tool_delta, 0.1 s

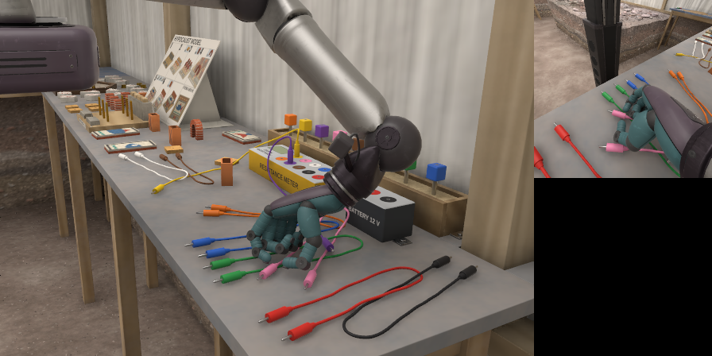R 15 343 648, -27 87 -42, -84 0 54, 9, tips 17 30 106, 18 64 108, 7 44 74, -10 40 66, -21 39 60. Base. Camera 352, 0 31 95, 100 -1 0

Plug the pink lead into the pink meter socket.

R500498510499500502501t500500500i500500500m500500500r500500500l500500500 B500500500
